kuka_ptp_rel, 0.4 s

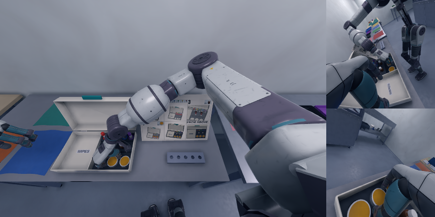R joints 93 13 -115 112 78 -33 -10, 358 216 32, 0 -1 -100, -35 94 -1, 31, tips 22 22 153, 22 92 154, 9 56 79. L joints 115 94 -107 108 125 -81 -83, 433 501 254, 0 0 -100, 6 100 0, 58, tips 21 -19 154, 30 -97 155, 6 -97 155. Torso joints 547. Base. Head -14 50. Camera 131 -19 672, 62 -15 -77, -24 -97 0

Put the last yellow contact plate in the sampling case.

R: GRIP(32.3)
R: SET_thumb({thumb_x -0.6, thumb_y -14.0, thumb_z 1.9})
R: SET_index({index_x -2.0, index_y 12.5, index_z 1.9})
L: GRIP(58.2)
